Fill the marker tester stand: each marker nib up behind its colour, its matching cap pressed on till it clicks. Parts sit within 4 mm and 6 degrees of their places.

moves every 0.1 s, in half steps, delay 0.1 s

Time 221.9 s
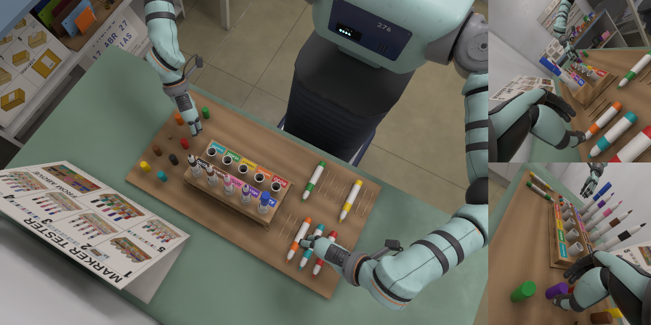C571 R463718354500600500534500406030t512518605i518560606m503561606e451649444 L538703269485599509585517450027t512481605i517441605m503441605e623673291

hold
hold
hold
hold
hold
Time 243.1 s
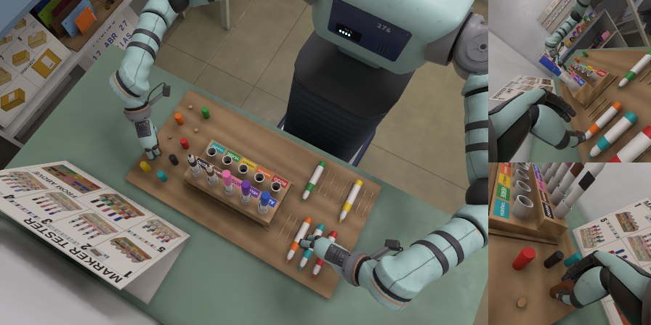C571 R438719338499600500516500401013t513526605i517552605m504552606e452678430 L538703269485599509585517450027t512481605i517441605m503441605e623673290

R526442514i500497499
R539428510t500506499
R550420503t500507498i500496499m500497499
R556420492
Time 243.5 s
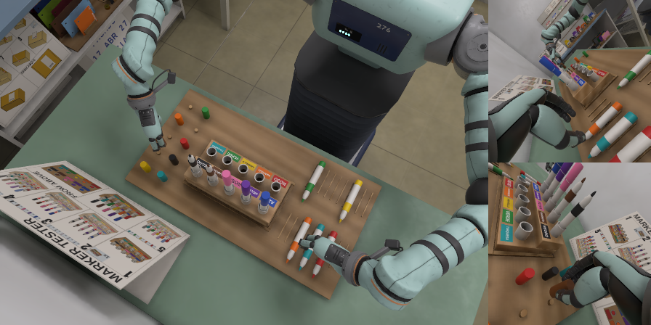C571 R444706340499600500516500401013t513526605i518552605m504552606e451671434 L538703269485599509585517450027t512481605i517441605m503441605e623673290

R555422482t500508498
R556424474m500496498
R557426468
R558430462
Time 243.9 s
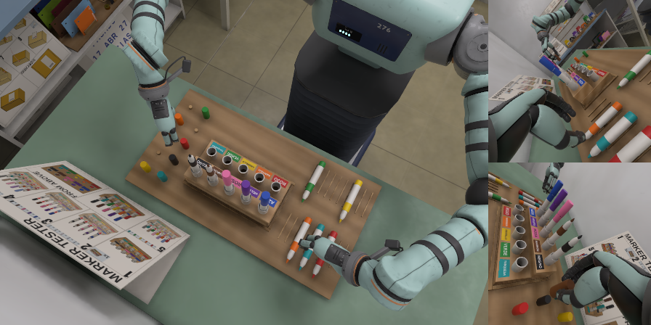C571 R456690335499600500516500401013t513526605i518552605m503552606e450663430 L538703268485599509585517450027t512481605i517441605m503441605e623673290

R557434456
R556438450
R555444445
R553454441498502500500
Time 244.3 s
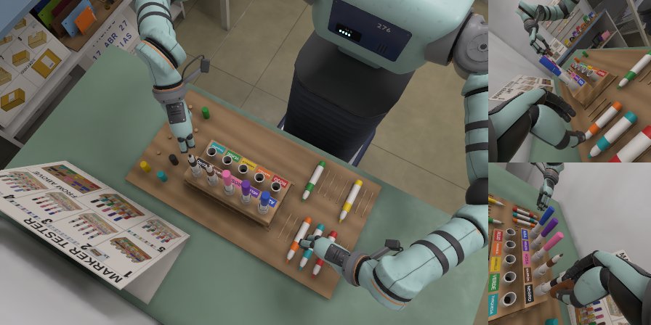C571 R469676324499600500516500401013t513526605i518552605m503551605e450657417 L538703269485599509585517450027t512481605i517441605m503441605e623673290

R547464440
R535478455
R523488471t499507498
R510494487
